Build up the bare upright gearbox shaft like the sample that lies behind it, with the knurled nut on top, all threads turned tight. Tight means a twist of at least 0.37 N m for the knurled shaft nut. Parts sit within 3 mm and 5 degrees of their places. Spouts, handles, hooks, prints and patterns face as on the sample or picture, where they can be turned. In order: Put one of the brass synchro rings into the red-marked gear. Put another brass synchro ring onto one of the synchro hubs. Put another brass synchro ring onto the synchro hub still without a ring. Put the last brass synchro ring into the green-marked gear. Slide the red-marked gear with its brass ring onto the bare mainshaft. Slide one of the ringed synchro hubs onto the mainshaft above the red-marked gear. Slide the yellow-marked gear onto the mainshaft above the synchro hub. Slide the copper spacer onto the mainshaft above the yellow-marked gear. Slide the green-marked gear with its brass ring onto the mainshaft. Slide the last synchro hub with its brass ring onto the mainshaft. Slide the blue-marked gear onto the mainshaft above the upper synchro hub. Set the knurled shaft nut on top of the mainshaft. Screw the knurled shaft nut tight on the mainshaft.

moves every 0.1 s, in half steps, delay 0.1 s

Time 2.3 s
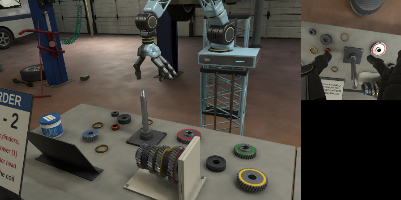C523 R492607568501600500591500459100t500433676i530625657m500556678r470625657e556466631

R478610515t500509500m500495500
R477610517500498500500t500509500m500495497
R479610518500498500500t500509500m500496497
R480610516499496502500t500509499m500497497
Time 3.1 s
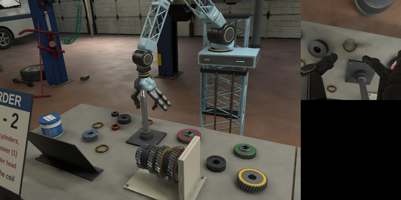C523 R483652574500600500593500463068t500450675i530624657m500541674r470624657e532488618

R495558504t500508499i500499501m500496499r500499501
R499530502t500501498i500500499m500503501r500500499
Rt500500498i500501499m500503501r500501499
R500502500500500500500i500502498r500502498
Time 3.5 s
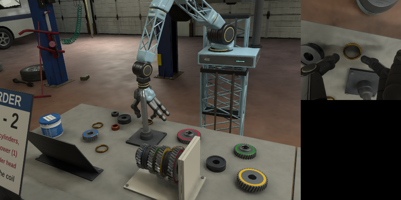C523 R482665575500600500593500463059t500456674i530623659m500538673r470623659e526497615

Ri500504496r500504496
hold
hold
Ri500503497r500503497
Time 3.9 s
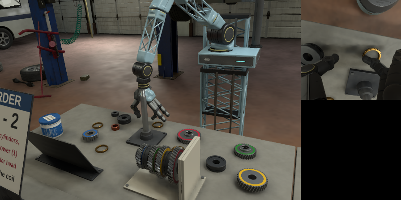C523 R482666575500600500593500463065t500455672i530622659m500543674r470622659e526497615

Ri500503497r500503497
R503498499
R513494493500494500500
R527490483500486500500i500503497r500503497
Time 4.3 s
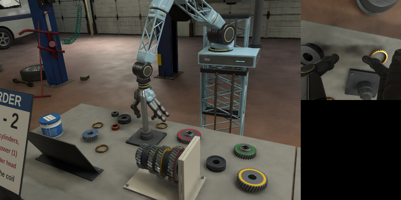C523 R482665575500600500593500463065t500454672i530621660m500543674r470621660e526497615

R551482469500476500500
R571476457500466500500
R581482451500462500500i500503497r500503497
R578496453500464500500
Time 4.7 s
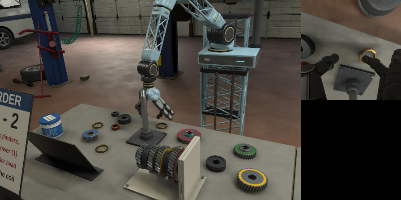C523 R491662570500600500598500478065t500454672i530620661m500543674r470620661e531493613

R552516467501474498500i500503497r500503497
R523526483i500503497r500503497
R505522496500496500500i500506494r500503497
R500510500i500507494r500503497
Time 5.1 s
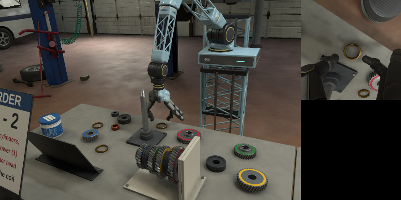C523 R502664563500600500600500497065t500454672i530618663m500543674r470618663e534494608

Rr500504497
Ri500505496
R500502500i500502498
R502508501i500501499r500505496
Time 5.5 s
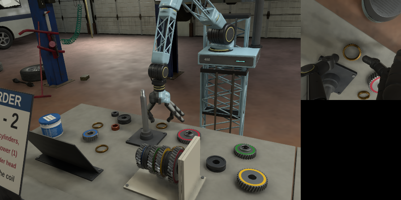C523 R503665563500600500600500498065t500454672i530624658m500543674r470618663e534495608

R504516500r500505496
R506520501r500504496
R504518500
R504512500r500503497
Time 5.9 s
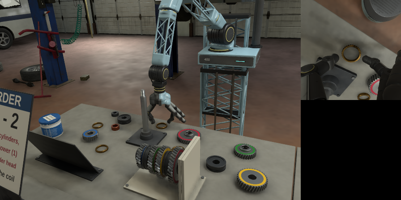C523 R503668563500600500600500497065t500454672i530624657m500543674r470623659e534496606

Rr500503497
hold
Rr500505496
hold
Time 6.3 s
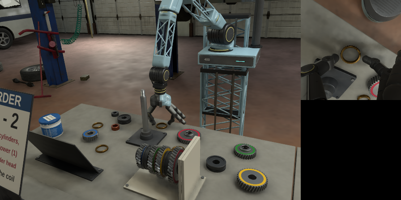C523 R504670563500600500600500497065t500454672i530624657m500543674r470621660e533497605

R500504500r500503497
R500508500
R500510500
R500510500
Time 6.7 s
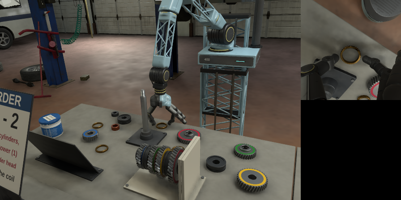C523 R504670563500600500600500497065t500454672i530624657m500543674r470625657e533498605

R500510500
R500510500
R500510500
R500500500
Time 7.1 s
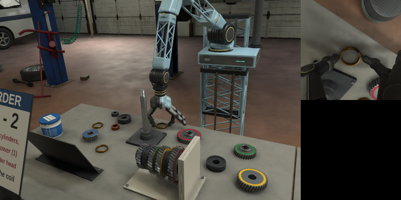C523 R504672563500600500600500498065t500454672i530624657m500543674r470625657e532499604

Rm500501500
hold
hold
hold
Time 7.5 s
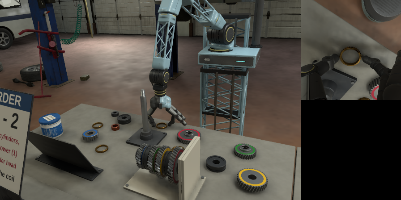C523 R504672563500600500600500497066t500455672i530624657m500544673r470625657e532499605

hold
R500494500
R500490500t500502497m500498497
Rt500505492m500495492
Rm500495492
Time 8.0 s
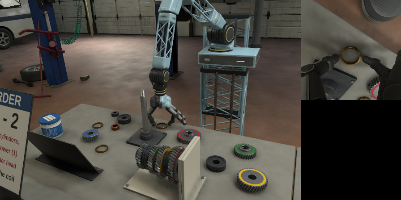C523 R504671563500600500600500498063t500456670i530624657m500542671r470625657e533499605

Rt500503495m500499500
Rt500501501i500498502m500497501r500497502
Rt500497503i500500499m500499498r500500501
Rt500500498
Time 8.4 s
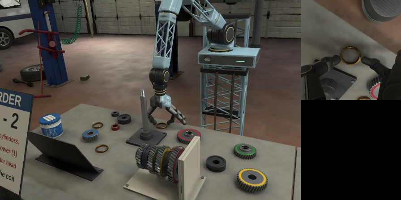C523 R504671563500600500600500497054t500460665i530624658m500538668r470623658e533498605

Rt500501500i500500499m500498499r500501500
Rt500501498i500503497m500500499r500501499
R500504500t500501498i500503497
R500510500t500500498i500503497m500501499
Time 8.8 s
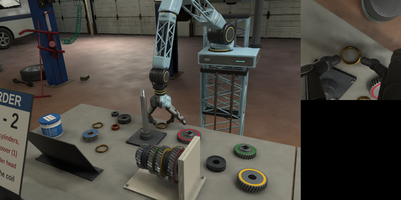C523 R504671563500600500600500497052t500461664i530619662m500536665r470624657e533498605

R500514500
R500512500i500506495
R502508501i500507494
Ri500505496
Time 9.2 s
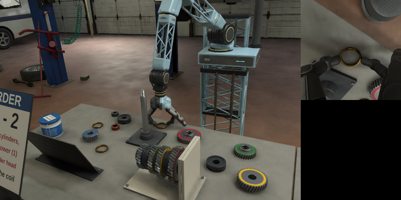C523 R504673563500600500600500498053t500461662i530620661m500537664r470625657e532500604

Rt500503496i500503497
Rt500503500i500501499m500496499r500499501
Rt500504500i500498502m500494499r500496504
Ri500494505r500495505
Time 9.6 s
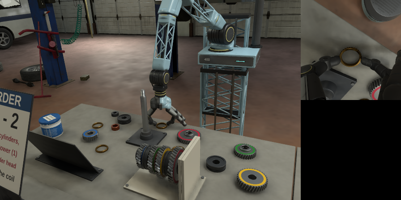C523 R504673563500600500600500498053t500461661i530624657m500537663r470624657e532500604

Rr500493506
R500504500i500495504r500493505
Rt500505498i500494504m500494498
R500500500i500493505m500493498r500493505
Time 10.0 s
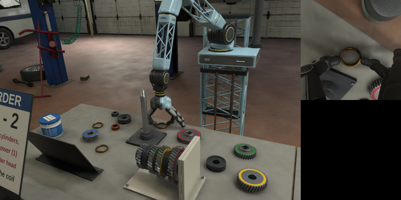C523 R504673563500600500600500498052t500461662i530618663m500536663r470616664e532500604

R502494501t500506498i500492505m500492497r500492505
R502484501i500492505m500491497r500492505
R505464496500502500500t500507498i500492505m500490497r500492505
R512444486500504500500i500492505m500489497r500492504
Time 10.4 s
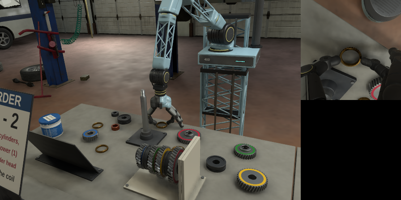C523 R504671563500600500600500497052t500461662i530608669m500536663r470607669e532499605

R532440467500510500500i500492505m500489496r500492504
R555454445500516500500t500508497i500493504r500493504
R571474427501520498500
R578486419501522498500r500496502
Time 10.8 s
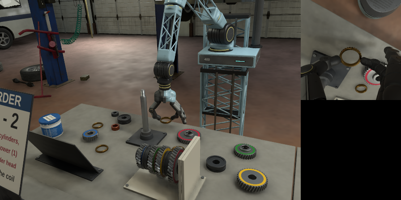C523 R512661555500600500599500489052t500461662i530599675m500536663r470598675e540492605

R577494421500524500500
R577496421500524500500e567506443
R576500423500522500500e564510446
R570502426500520500500e558512452
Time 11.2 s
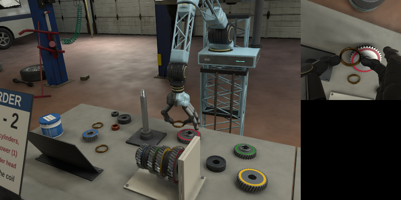C523 R528660539500600500596500472052t500461662i530598675m500536663r470595676e553492594

R553510444500516500500e542516461
R532518467498508499500e522518471
R515520485498504499500e508514481
Re499508493
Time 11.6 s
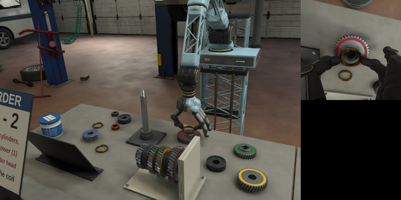C523 R537662529500600500593500464052t500461662i530598675m500536663r470595676e562495585

R500502500
hold
hold
R499502502
R500504504
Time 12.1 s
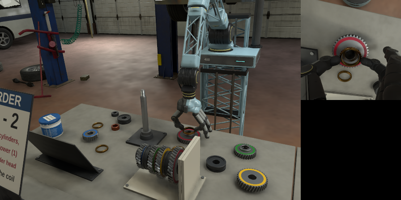C523 R537663528500600500593500463052t500461662i530598675m500536663r470595676e562496584

R500508504
R501510503
R500510500
R500510500
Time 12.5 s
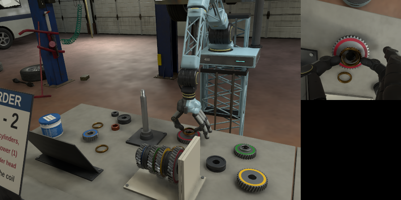C523 R538665529501600500593499463052t500461662i530598675m500536663r470595676e561497584

R500510500
R500510500
R500508500
R500508500
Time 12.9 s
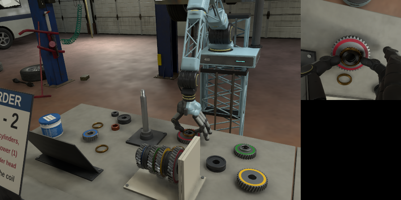C523 R538667529501600500593499463052t500461662i530598675m500536663r470595676e561498583

R500506500
R500498500
hold
hold
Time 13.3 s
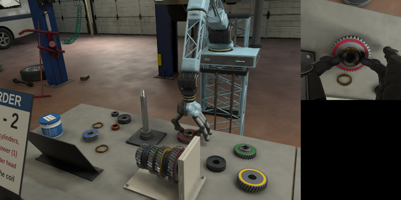C523 R538668529500600500593500463052t500461661i530598675m500536663r470595676e561499583

hold
hold
R500500500
Rt500505499i500499500m500492498
Rt500501500m500498500
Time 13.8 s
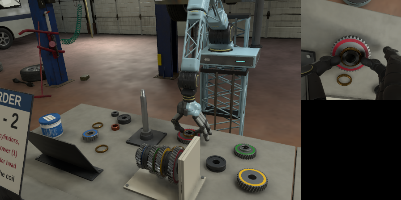C523 R538668529500600500593500463052t500461661i530598675m500536663r470595676e561499583

R500498500t500500501i500501500m500500501
Rt500499502i500501500m500501502
R499496502t500498502m500502502
R499496502t500499501i500505497m500502503r500505497
R499490502i500510494r500511494
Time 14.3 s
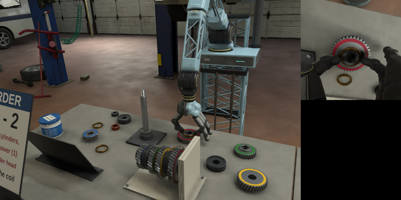C523 R537667529500600500593500463054t500460663i530598675m500538665r470595676e561499583

R499478502i500515490r500516491
R493466510500504500500t500501499i500516489m500498498r500515491
R476464535500516500500t500501498i500514490r500513491
R457472563500530500500i500510493m500499498r500511492
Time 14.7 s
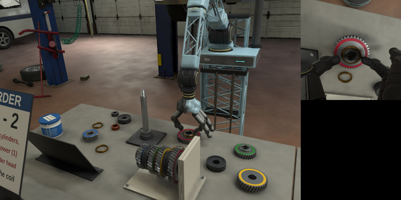C523 R537663530500600500593500462055t500460664i530612666m500538666r470610668e561496585

R442484582500538500500t500500499i500507494r500508494
R435494590500542500500r500506496
R436500593500542500500i500502498r500504497
R434500592500542500500i500502499r500502498
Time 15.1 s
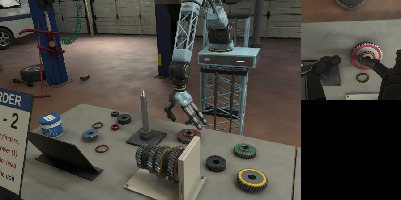C523 R526659544500600499581500441053t500461662i530623658m500537664r470622659e557490593

R434500592500542500500
R433500594502544501500r500504497e471492532
R435500595503544499500r500503497e471494532
R434500592501542498500r500504496e468494535
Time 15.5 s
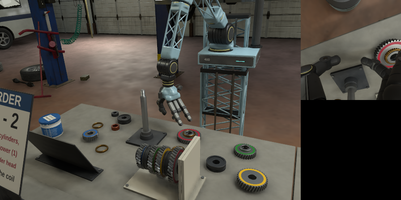C523 R513659563500600499559500419054t500460662i530625657m500537664r470621660e550487601

R429500589500544500500e462498536
R421500582502546501500r500501499
R414500571502548501500
R406502556500550500500
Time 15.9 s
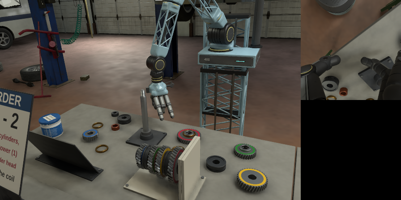C523 R498659581500600500531500405054t500460662i530625657m500537664r470625657e542487609

R395504539500552500500
R390504522500552500500
R387504503501548503500
R389504487501546503500
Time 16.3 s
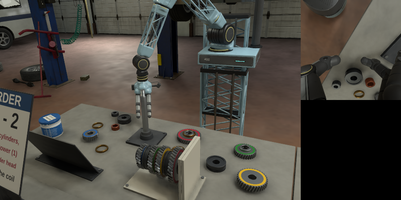C523 R477660590501600500494500400054t500460662i530625657m500537664r470624657e533492611

R390504477501544503500
R390506472500544500500e472564464
R391506470499542502500
R392506469499542502500
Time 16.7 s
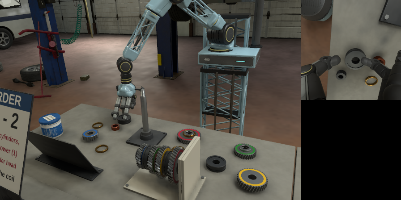C523 R455661586501600500463501407054t500460662i530625657m500537664r470624657e527504606

R392504469499542502500
R392506469499542502500
R392506469499542502500
R395510471501540503500
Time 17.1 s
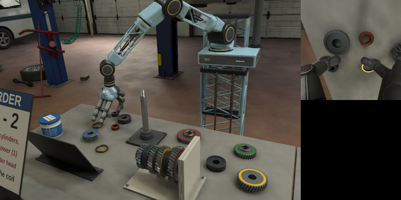C523 R432662580501600500437501423054t500460662i530625657m500537664r470624657e519520601

R405522474498536504500
R421534478498530504500
R452540488498518504500
R478536495499508502500
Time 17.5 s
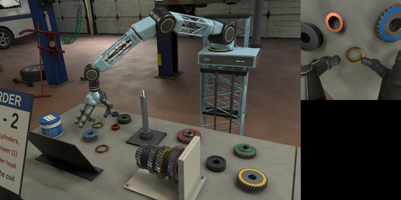C523 R413666574501600501419501442054t500460662i530625657m500537664r470624657e510541601

R496520498
hold
hold
hold
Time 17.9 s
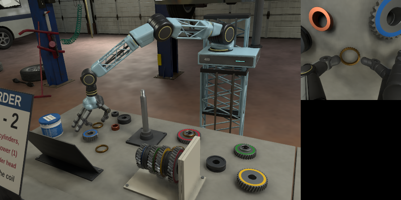C523 R410671573500600500417501445054t500460662i530625657m500537664r470624657e508547601

R500500504
R498500508
R498502508
R498504504
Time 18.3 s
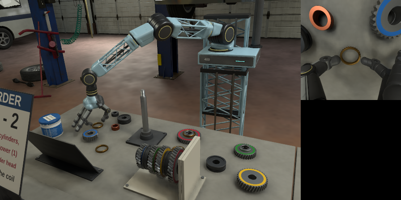C523 R410671574500600500417500445054t500460662i530625657m500537664r470624657e508547601

R500510500
R500514500
R502512501
R500510500
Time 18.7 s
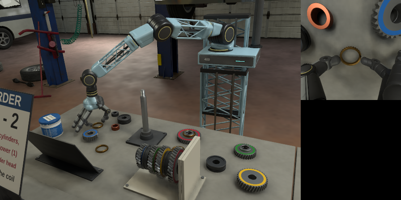C523 R410673574500600500417500445054t500460662i530625657m500537664r470624657e507548602

hold
hold
hold
Rt500502500m500497499
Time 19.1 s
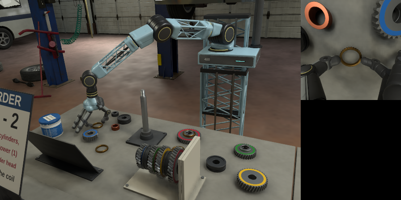C523 R410674574500600500417500445054t500461662i530625657m500537664r470624657e507549602

Rt500504499i500497502m500494498r500496504
Ri500495504r500494505
Ri500493506r500493506
R502502501t500504499i500492506m500494498r500494505
R502500501i500492506m500492498r500492506
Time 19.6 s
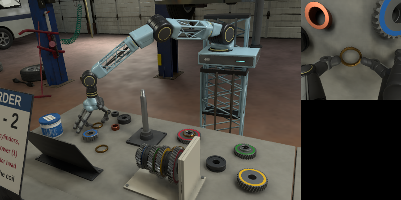C523 R410674574500600500417500445052t500461661i530619662m500537664r470618662e507549602

R502492501t500505499i500492506r500493505
R500480500t500506498i500492505m500491497r500494504
R508462502500502500500t500507498i500492505m500490497r500493504
R526446507500508500500i500493504m500489496r500492505
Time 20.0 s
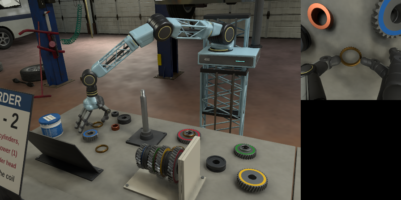C523 R410671574500600500417500445052t500461662i530608669m500536664r470610668e507547602

R554446513499514502500t500508497i500492504r500492505e543414480
R583464520500522500500i500493504r500492504e558408472
R602484526500526500500i500493503m500489497
R610492528501528498500i500495502r500495502
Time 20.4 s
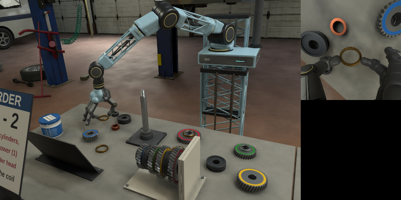C523 R422663577499600500411499455052t500461662i530600674m500536663r470600674e515532599

R607492529501528498500r500496502
R600494525501526498500
R578504520501520498500
R550518513501512498500
